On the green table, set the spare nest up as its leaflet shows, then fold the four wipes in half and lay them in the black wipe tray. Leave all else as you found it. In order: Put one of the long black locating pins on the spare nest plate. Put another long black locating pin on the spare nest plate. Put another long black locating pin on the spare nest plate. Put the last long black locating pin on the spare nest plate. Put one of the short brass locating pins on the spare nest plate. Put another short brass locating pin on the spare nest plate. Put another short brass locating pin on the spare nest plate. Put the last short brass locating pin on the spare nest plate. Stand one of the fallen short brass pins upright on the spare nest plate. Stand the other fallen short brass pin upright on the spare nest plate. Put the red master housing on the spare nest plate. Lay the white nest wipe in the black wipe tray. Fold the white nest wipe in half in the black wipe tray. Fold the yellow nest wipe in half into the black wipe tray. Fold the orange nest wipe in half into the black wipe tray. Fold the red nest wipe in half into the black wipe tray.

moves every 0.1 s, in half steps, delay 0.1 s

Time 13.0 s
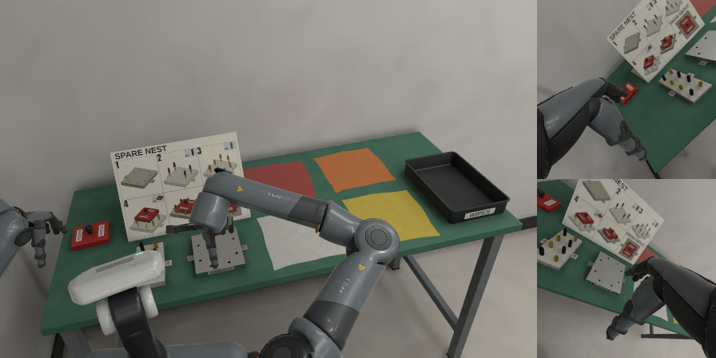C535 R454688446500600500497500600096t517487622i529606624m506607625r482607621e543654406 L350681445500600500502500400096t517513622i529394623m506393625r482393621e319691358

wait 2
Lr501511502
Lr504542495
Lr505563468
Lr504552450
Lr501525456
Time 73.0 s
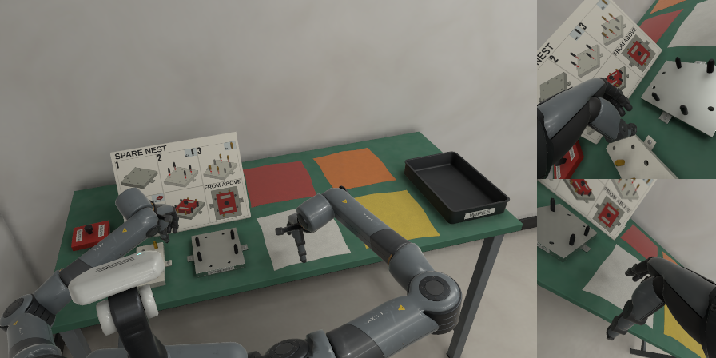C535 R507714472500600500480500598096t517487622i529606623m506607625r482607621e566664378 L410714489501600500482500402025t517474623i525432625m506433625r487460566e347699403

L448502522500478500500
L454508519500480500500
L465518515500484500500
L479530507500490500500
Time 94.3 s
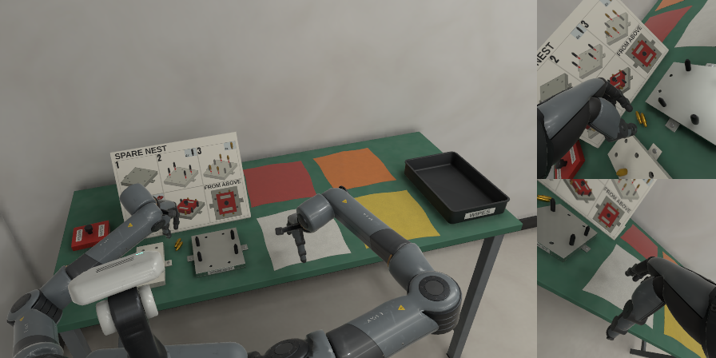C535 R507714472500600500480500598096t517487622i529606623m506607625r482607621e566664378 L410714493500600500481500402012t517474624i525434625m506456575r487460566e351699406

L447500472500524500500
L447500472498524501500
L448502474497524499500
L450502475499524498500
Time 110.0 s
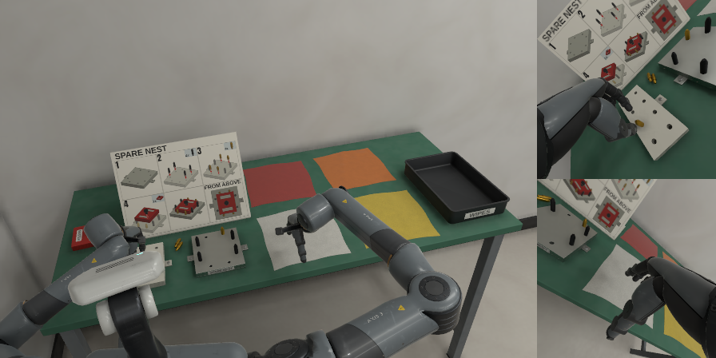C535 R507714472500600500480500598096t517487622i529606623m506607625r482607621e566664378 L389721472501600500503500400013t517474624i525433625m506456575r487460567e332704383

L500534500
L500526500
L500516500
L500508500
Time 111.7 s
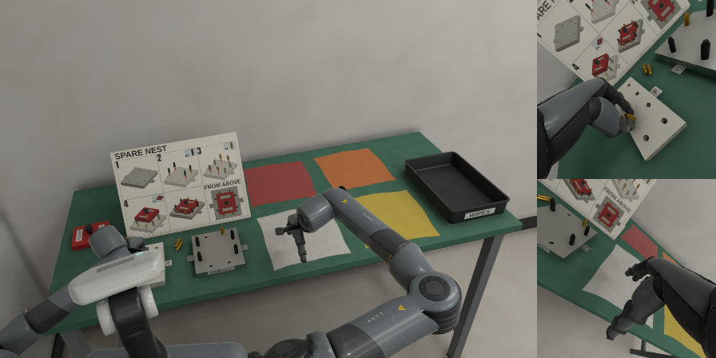C535 R507714472500600500480500598096t517487622i529606623m506607625r482607621e566664378 L389730472500600500503500400000t516466624i524443625m506456573r487460565e332707381

Lt502488497i499511496m500500497r500500497
Lt503489497m500500497r500500497
Lm500500497r500500497
Lm500500497r500500497
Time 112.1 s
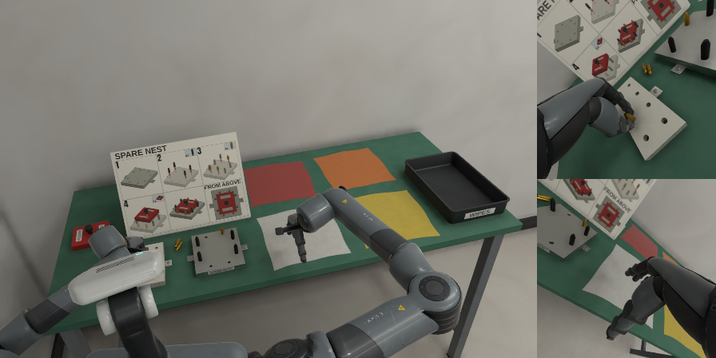C535 R507714472500600500480500598096t517487622i529606623m506607625r482607621e566664378 L389730472500600500503500400000t515465623i524443625m506456570r487460561e332707381

hold
L500498500m500500497r500499497
L500496500
L500492500m500500497
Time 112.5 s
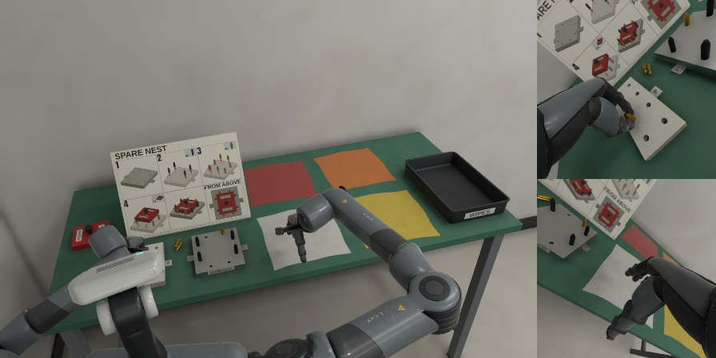C535 R507714472500600500480500598096t517487622i529606623m506607625r482607621e566664378 L389730472500600500503500400000t515465623i524443625m506456567r487459558e332707381

L500488500t504490497r500499499
L499484498
L499480498m500499499r500499499
L500480500
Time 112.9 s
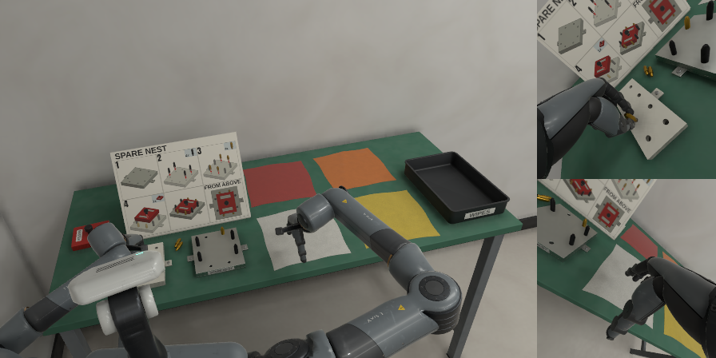C535 R507714472500600500480500598096t517487622i529606623m506607625r482607621e566664378 L389726472500600500503500400000t516465623i524443625m506456564r487458557e332705382

L501484502
L500484500
L500476500
L500466500
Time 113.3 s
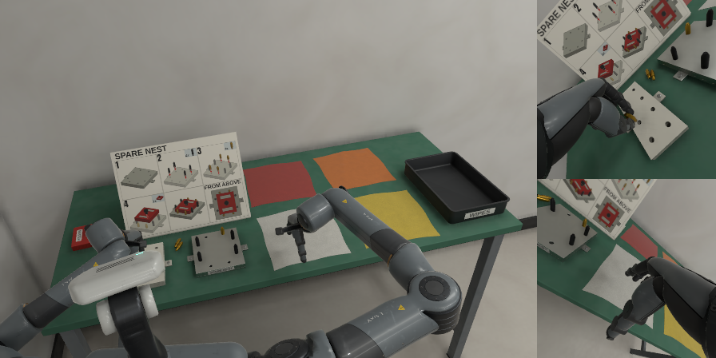C535 R507714472500600500480500598096t517487622i529606623m506607625r482607621e566664378 L389723472500600500503500400000t516465623i524443625m506455564r486458557e332705383

L500456500
L509460507
L522472517500498500500
L535486526498496501500
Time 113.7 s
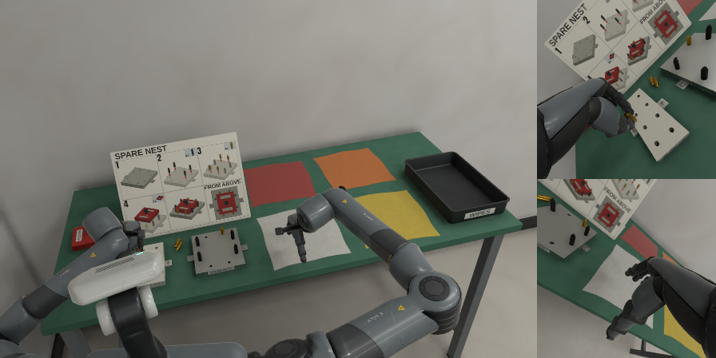C535 R507713472500600500480500598096t517487622i529606623m506607625r482607621e566664378 L391715473500600500503500400000t516465623i524443625m506455564r486458557e333702386

L544494531500496500500
L547500534500496500500
L544500533500494500500
L544500533503494501500
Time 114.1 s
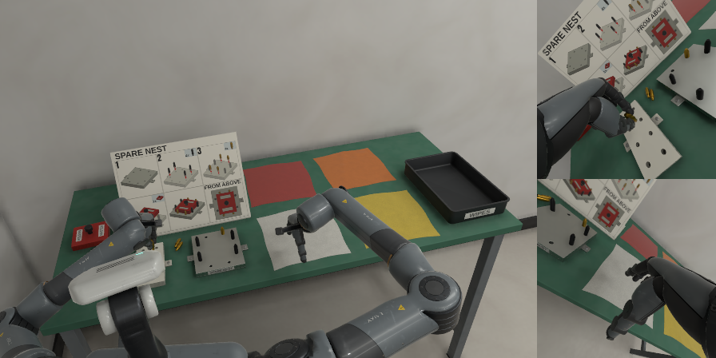C535 R507714472500600500480500598096t517487622i529606623m506607625r482607621e566664378 L400714480500600499507499400000t516465623i524443625m506455564r486458557e340701396

L547500534503496501500
L547500534500496500500
L547498534500494500500
L544498533502494499500
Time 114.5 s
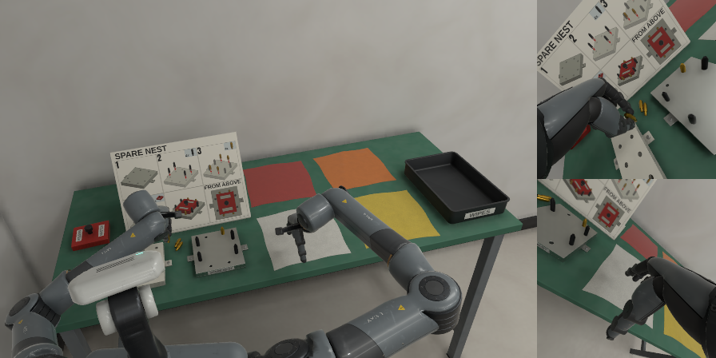C535 R507714472500600500480500598096t517487622i529606623m506607625r482607621e566664378 L412714489500600499511499401000t516465623i524443625m506455564r486458557e353700406

L544500533502494499500
L544500533
L546500533500496500500
L547500534500494500500e548480527
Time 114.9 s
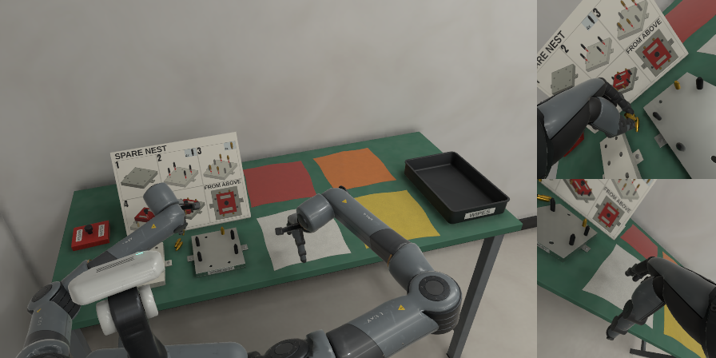C535 R507714472500600500480500598096t517487622i529606623m506607625r482607621e566664378 L420714495500600500514500401000t516465623i524443625m506455564r486458557e361698411

L547498534502494499500
L544500531502496499500
L540506529502496499500
L529518522
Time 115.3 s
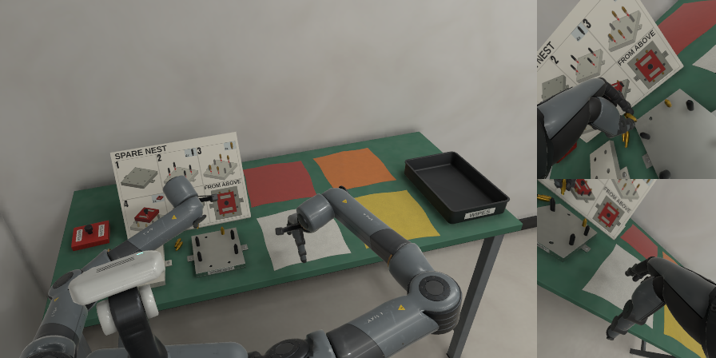C535 R507714472500600500480500598096t517487622i529606623m506607625r482607621e566664378 L432714503500600500519499402000t516465623i524443625m506455564r486458557e374694417

L515532511500498500500
L503538503
L498534501
L498526501502500499500
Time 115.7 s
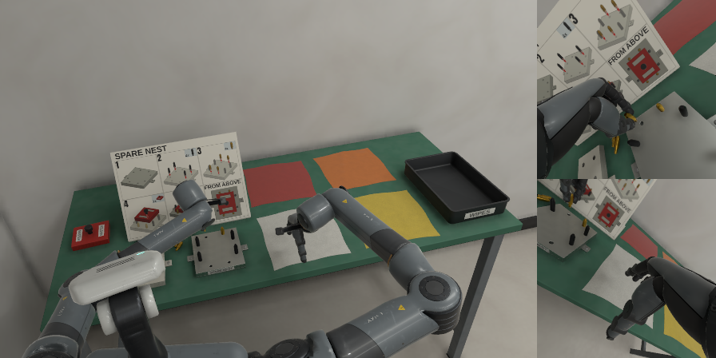C535 R507714472500600500480500598096t517487622i529606623m506607625r482607621e566664378 L434722505500600499520499402000t516465623i524443625m506455564r486458557e377696417

L500516500
L502508499
hold
hold
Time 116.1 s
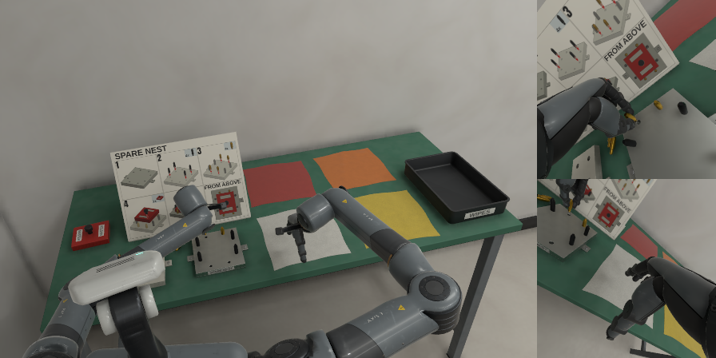C535 R507714472500600500480500598096t517487622i529606623m506607625r482607621e566664378 L434724505500600500520500402000t516465623i524443625m506455564r486458557e376698417

hold
L497502499
L497504499
L500506500
L500506500
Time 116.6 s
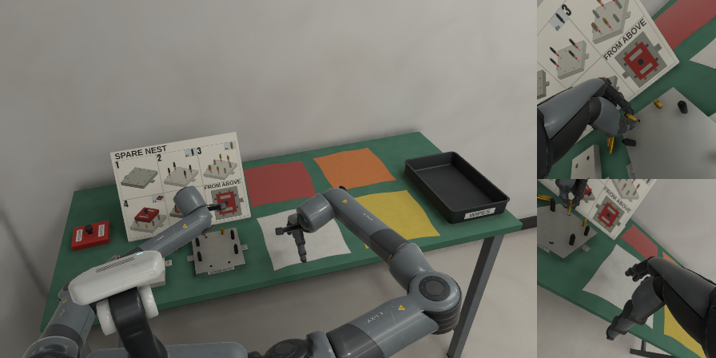C535 R507714472500600500480500598096t517487622i529606623m506607625r482607621e566664378 L433725505500600500520500402000t516465623i524443625m506455564r486458557e376698417

L500506500
L500506500
L500506500
L500506500
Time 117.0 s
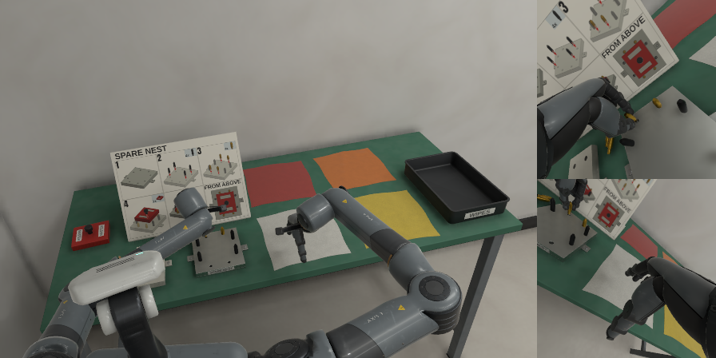C535 R507714472500600500480500598096t517487622i529606623m506607625r482607621e566664378 L433726505500600500520500402000t516465623i524443625m506455564r486458557e376699416

L500506500
L499506498
L499508498
L500508500
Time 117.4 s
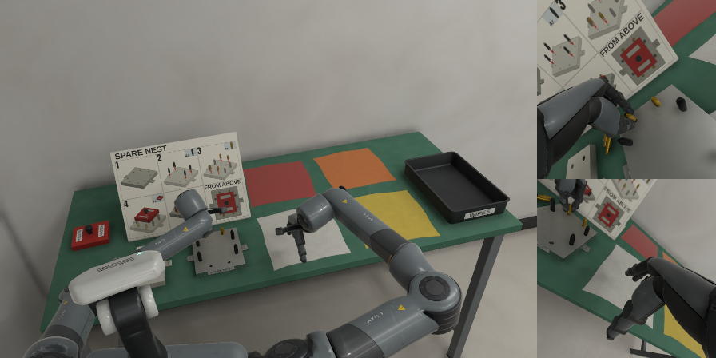C535 R507714472500600500480500598096t517487622i529606623m506607625r482607621e566664378 L433728505500600500520500402000t516465624i524443625m506455564r486458557e376699416

L500508500
L500506500
L500506500
L499506498
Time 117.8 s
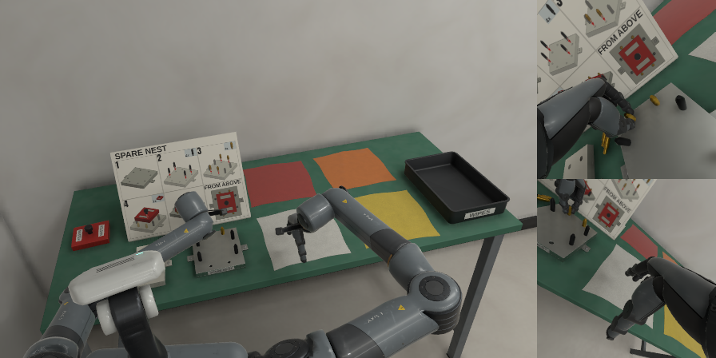C535 R507714472500600500480500598096t517487622i529606623m506607625r482607621e566664378 L433730505500600500520500402000t516465624i524443625m506455564r486458557e376700416

L499504498
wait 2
Lt501495499i499506498
Lt500499500i500501500
Lt500501500i500499500
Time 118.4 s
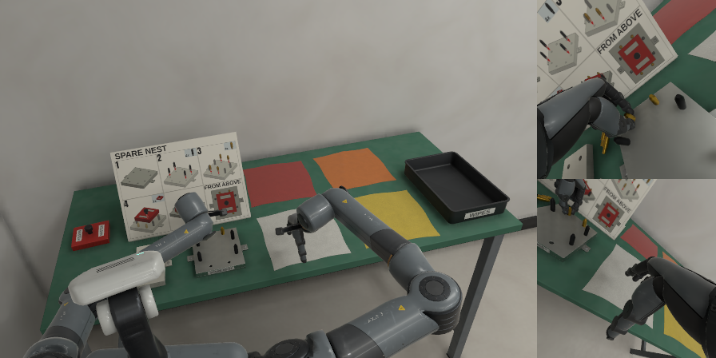C535 R507714472500600500480500598096t517487622i529606623m506607625r482607621e566664378 L434730505500600500520500402000t516466624i524443625m506455564r486458557e376701416

L500504500t500502500i500498500
Lt500502500i500498500
L500502500t500503500i500497500
Lt501507500i501491500m500501504r500501504
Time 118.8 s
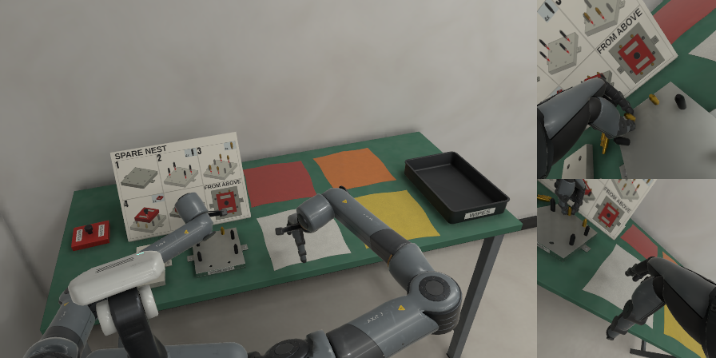C535 R507714472500600500480500598096t517487622i529606623m506607625r482607621e566664378 L433730505500600500520500402003t516468624i525441625m506455564r486458557e376701416

Lt501508499i501490499m500501507r500501505
Lt501508499i501491499m500501507r500501505
Li501494500m500500506r500501506
Lt500504500i500500501m500500504r500501505
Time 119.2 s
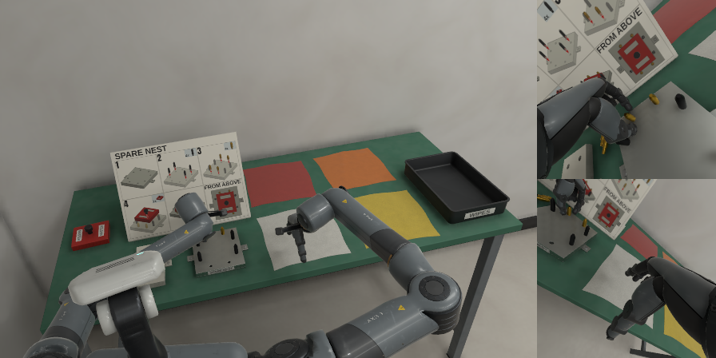C535 R507714472500600500480500598096t517487622i529606623m506607625r482607621e566664378 L433730505500600500520500402015t517475623i525432624m506457571r487459562e376701416

Lt500502501i500503501m500500503
Lt500501501
Lt500500501r500500501
Lt500499501
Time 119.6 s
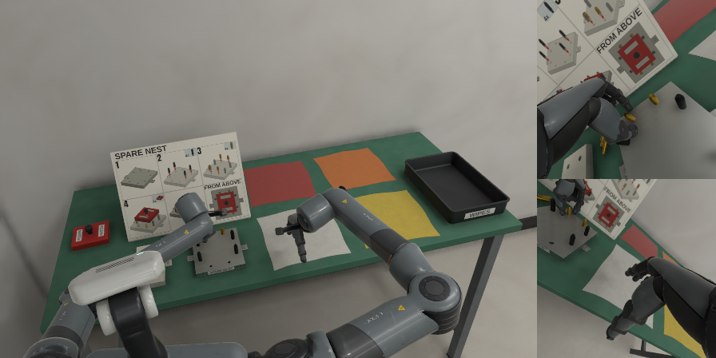C535 R507714472500600500480500598096t517487622i529606623m506607625r482607621e566664378 L433730505500600500520500402015t517477624i525434625m506457574r487460566e376701416

hold
Lt500498500m500500501
hold
Lt500498500
L498500501t500498500
L498496501t500497500
L500488500t500498499
L500478500
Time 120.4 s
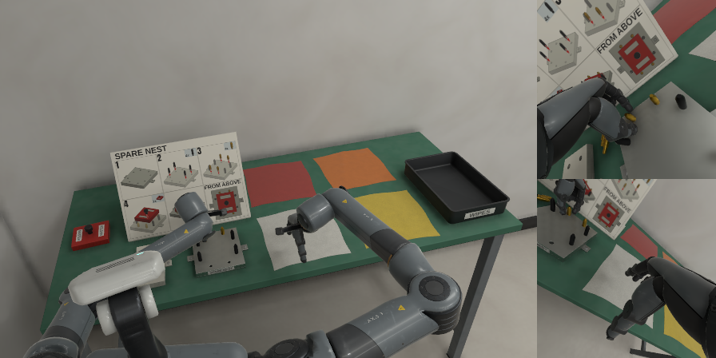C535 R507714472500600500480500598096t517487622i529606623m506607625r482607621e566664378 L433729505500600500520500402012t517474624i525434625m506457575r487460567e376700416

L500470500e499480507
L500464500
L500456500
L497452499
